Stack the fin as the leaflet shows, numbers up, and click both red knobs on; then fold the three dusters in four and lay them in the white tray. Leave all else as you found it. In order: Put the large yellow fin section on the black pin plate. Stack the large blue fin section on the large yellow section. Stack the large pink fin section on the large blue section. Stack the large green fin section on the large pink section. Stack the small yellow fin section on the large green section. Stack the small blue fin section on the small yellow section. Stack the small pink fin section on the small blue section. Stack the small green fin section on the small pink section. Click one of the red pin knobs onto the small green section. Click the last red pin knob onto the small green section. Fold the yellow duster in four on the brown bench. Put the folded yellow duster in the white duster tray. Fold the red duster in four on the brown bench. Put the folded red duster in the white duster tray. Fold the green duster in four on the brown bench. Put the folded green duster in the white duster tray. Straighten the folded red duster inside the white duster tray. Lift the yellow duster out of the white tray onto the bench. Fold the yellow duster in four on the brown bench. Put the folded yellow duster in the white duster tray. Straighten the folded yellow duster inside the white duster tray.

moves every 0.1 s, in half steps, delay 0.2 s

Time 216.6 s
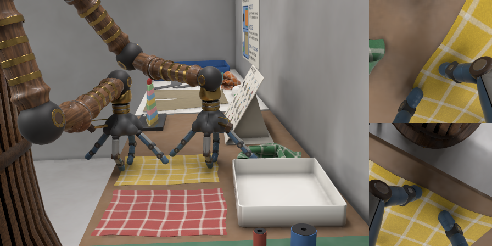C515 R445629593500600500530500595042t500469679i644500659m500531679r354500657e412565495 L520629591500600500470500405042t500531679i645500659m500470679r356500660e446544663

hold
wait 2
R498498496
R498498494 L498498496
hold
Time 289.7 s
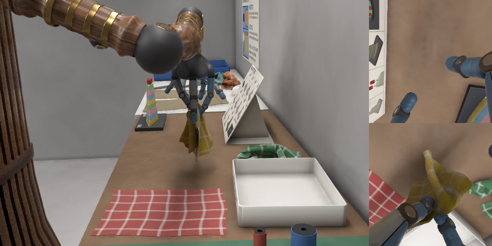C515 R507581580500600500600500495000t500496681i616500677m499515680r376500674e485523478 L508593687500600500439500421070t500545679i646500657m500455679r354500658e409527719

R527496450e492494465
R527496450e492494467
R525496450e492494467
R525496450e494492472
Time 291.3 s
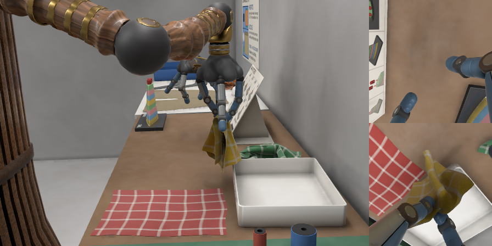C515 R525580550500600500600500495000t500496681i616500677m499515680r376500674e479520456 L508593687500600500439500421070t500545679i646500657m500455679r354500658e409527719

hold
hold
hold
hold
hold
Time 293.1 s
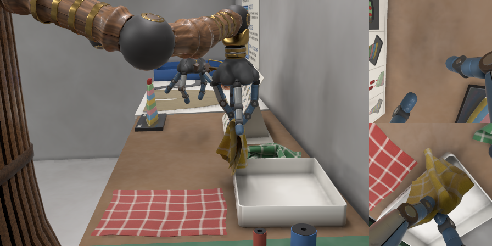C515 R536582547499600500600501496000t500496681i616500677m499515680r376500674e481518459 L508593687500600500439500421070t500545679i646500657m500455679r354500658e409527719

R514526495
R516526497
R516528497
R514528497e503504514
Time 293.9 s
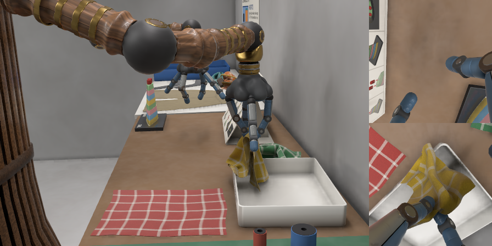C515 R545594546500600500600500496000t500496681i616500677m499515680r376500674e481520463 L508593687500600500439500421070t500545679i646500657m500455679r354500658e409527719

R520522495
R522522495
R522524497
R520524497
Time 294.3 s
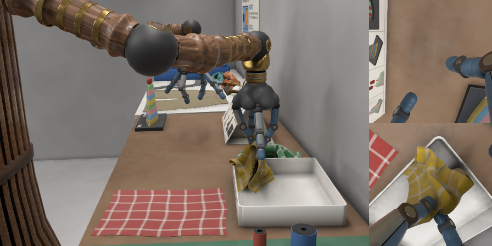C515 R550600546499600500600501496000t500496681i616500677m499515680r376500674e482522467 L508593687500600500439500421070t500545679i646500657m500455679r354500658e409527719

R520522497
R520522499
R520524497
R522524495e508498529
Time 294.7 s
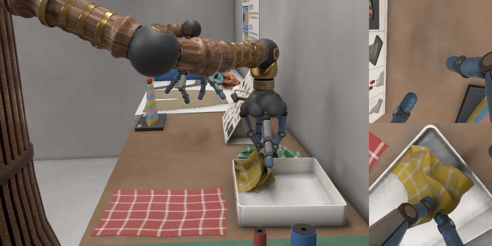C515 R556606546499600500600501495000t500496681i616500677m499515680r376500674e483523471 L508593687500600500439500421070t500545679i646500657m500455679r354500658e409527719

R522522497e508496529
R520522497
R520524497
R520522497
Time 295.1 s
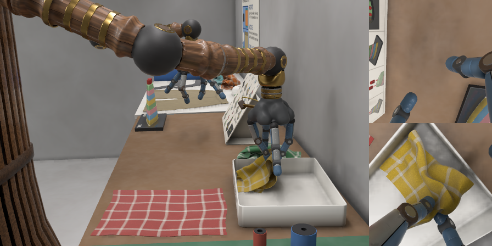C515 R561612545499600500600501495000t500496681i616500677m499515680r376500674e484523476 L508593687500600500439500421070t500545679i646500657m500455679r354500658e409527719

R522522497
R522522497
R520522497
R520522497
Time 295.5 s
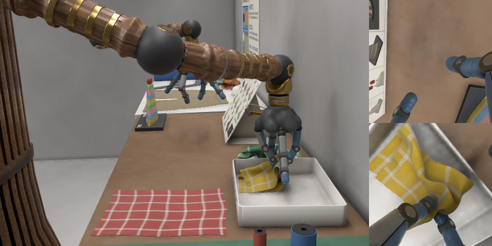C515 R567618545499600500600501495000t500496681i616500677m499515680r376500674e485524483 L508593687500600500439500421070t500545679i646500657m500455679r354500658e409527719

R520522497
R520518497
R516516497
R512512499
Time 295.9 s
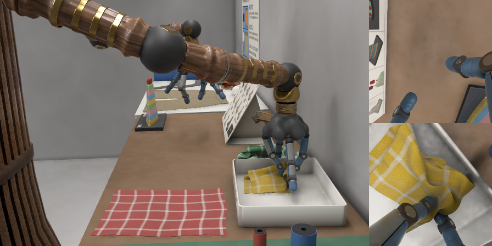C515 R572623545499600500600501495000t500496681i616500677m499515680r376500674e486524491 L508593687500600500439500421070t500545679i646500657m500455679r354500658e409527719

R508508497
R504504496
R502502498
hold
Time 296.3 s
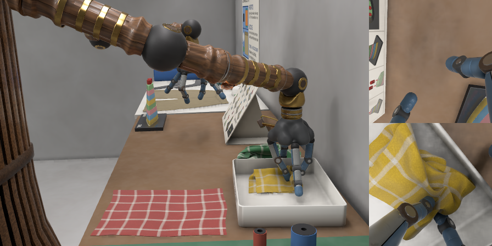C515 R575627545499600500600501496000t500496681i616500677m499515680r376500674e487524498 L508593687500600500439500421070t500545679i646500657m500455679r354500658e409527719

hold
hold
hold
hold
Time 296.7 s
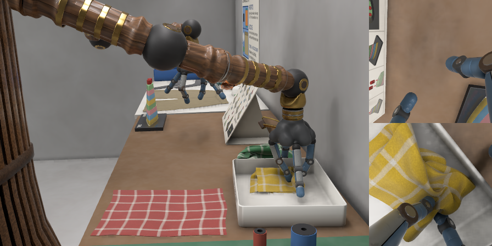C515 R576627545500600500600500495000t500496681i616500677m499515680r376500674e487524500 L508593687500600500439500421070t500545679i646500657m500455679r354500658e409527719

R494498498
hold
hold
R496496498
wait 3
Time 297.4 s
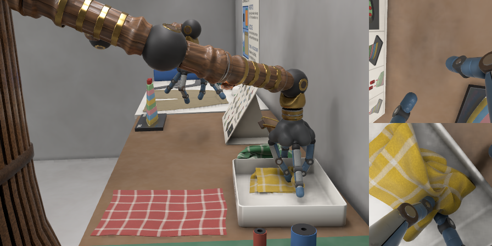C515 R576627545500600500600500495000t500496681i616500677m499515680r376500674e487524499 L508593687500600500439500421070t500545679i646500657m500455679r354500658e409527719

Rt500525483i501500500m501465475r497500498
R494496498t500507494i512500494m501480485r491500494
R492494497t500489498i520500489m501501495r482500487
Rt500484497m500511499r484500489
R494496498t500478499i516500489m500515501r488500491
R494496500i513500490m500513503r495500496
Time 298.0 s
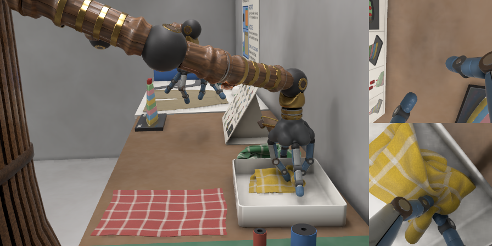C515 R576627545500600500600500495003t500491679i630500670m500513676r368500669e487524498 L508593687500600500439500421070t500545679i646500657m500455679r354500658e409527719

R494494500t500492501m500505501r494500495
R492494497t500499501r494500494
hold
R494496498t500504498i499500500m500495498r499500499
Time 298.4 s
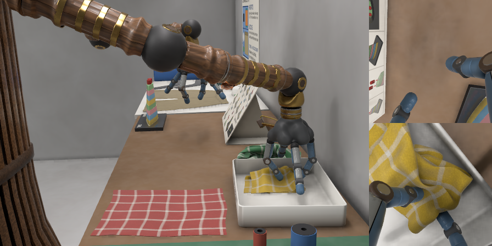C515 R575626545500600500600500495035t500472679i645500659m500527678r358500661e487524497 L508593687500600500439500421070t500545679i646500657m500455679r354500658e409527719

R494496500t500507497i495500504m500490496r501500501
R494496498i492500506r505500504
R494496498t500497502i503500498m500504502r495500496
Rr495500496
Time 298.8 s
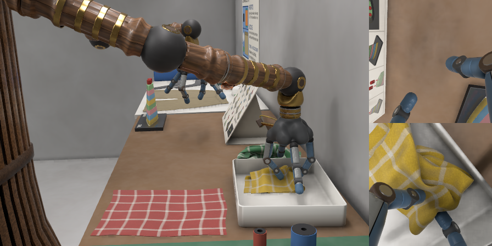C515 R574626545500600500600500495024t500478677i642500660m500521676r360500663e486524496 L508593687500600500439500421070t500545679i646500657m500455679r354500658e409527719

Rt500495502m500507503r495500496
Rr495500496
Rr497500497
R496494498
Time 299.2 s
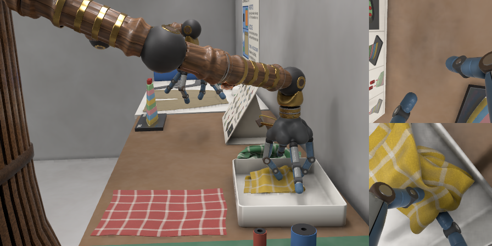C515 R574626545500600500600500495033t500473679i645500659m500526678r356500660e486524495 L508593687500600500439500421070t500545679i646500657m500455679r354500658e409527719

R496490498r497500497
R496484498r496500496
R498476498
R498466498e508482497
R496460498t500499500m500502500r497500497e509478491
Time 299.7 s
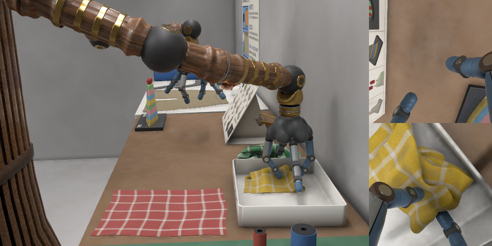C515 R574624545500600500600500495034t500473679i645500659m500527679r357500660e486524494 L508593687500600500439500421070t500545679i646500657m500455679r354500658e409527719

R492456493500496500500t500493500m500507500
R489456487500492500500t500488500m500512500
R480462475500486500500t500487500m500513500r497500497
R468474464502478502500
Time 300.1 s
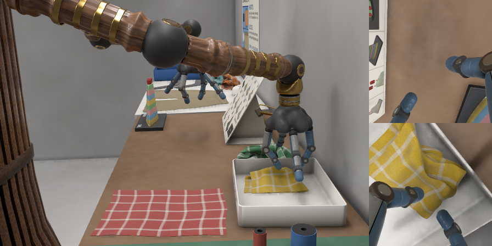C515 R574616544501600500600499497038t500471679i645500659m500529678r358500661e488521489 L508593687500600500439500421070t500545679i646500657m500455679r354500658e409527719

R463480457502474502500
R463482457500474502500r497500497
R463482457500472502500e487494449
R463482459500472502500r497500497
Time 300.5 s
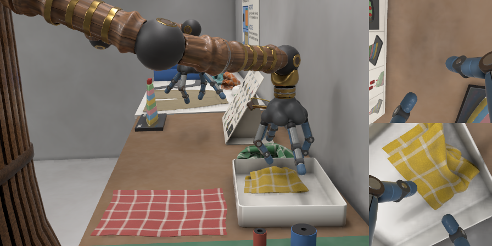C515 R568609538501600500599499512062t500459679i645500659m500541678r359500662e485521475 L508593687500600500439500421070t500545679i646500657m500455679r354500658e409527719

R463480457500474502500r497500497
R463482457500474502500r497500497
R467484460500474502500r497500497
R470484464500478502500r497500497
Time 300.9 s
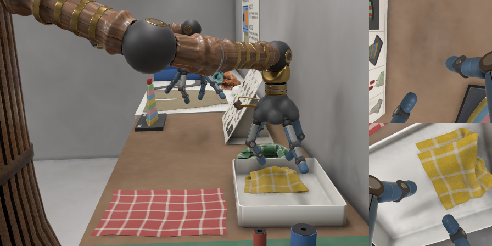C515 R560605529501600500594499533063t500458679i645500659m500541679r361500663e481520461 L508593687500600500439500421070t500545679i646500657m500455679r354500658e409527719

R474486472500482502500r496500496
R479490479500486502500e493490480
R485494483500490502500r494500495
R491494487500494500500
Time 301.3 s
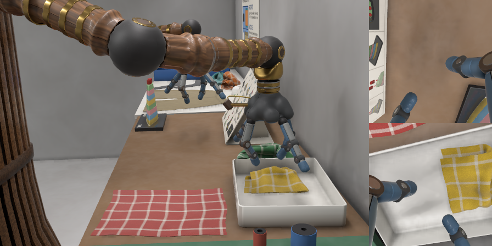C515 R554602521501600500587499549063t500458679i645500659m500541679r363500665e476519451 L508593687500600500439500421070t500545679i646500657m500455679r354500658e409527719

R494496494
Rr495500496
Rr495500496
Rr495500496
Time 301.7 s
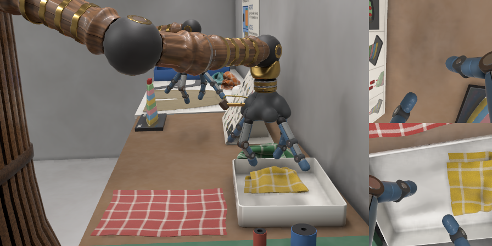C515 R552601519501600500584499554063t500458679i645500659m500541679r361500664e475518448 L508593687500600500439500421070t500545679i646500657m500455679r354500658e409527719

Rr495500496
hold
hold
R498500500
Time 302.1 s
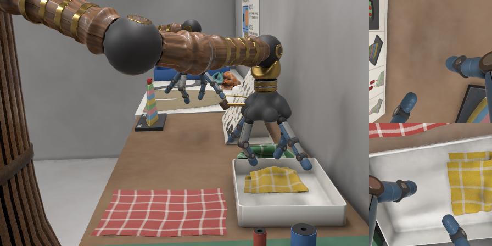C515 R552601519500600500585500553063t500458679i645500659m500541679r355500659e475518448 L508593687500600500439500421070t500545679i646500657m500455679r354500658e409527719

Rr498500498
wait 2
L496498494t500497500m500503500
R496498498500498500500r497500497 L493496487502504500500t500495499i498500502m500507498r501500501
L489496479502508500500t500498500i500500501m500502500r500500499
